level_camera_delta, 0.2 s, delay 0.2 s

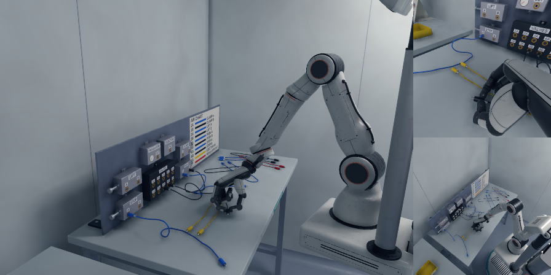R 85 602 1114, -4 87 -50, -100 0 9, 0, tips 25 52 154, 27 78 156, 9 64 89, -14 61 79, -31 60 72. Base. Camera 1471, 0 26 97, 100 -1 0

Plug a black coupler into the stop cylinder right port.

R444436494498536501500t501512494i501489493m500500499r500500500l500500499 B500500500
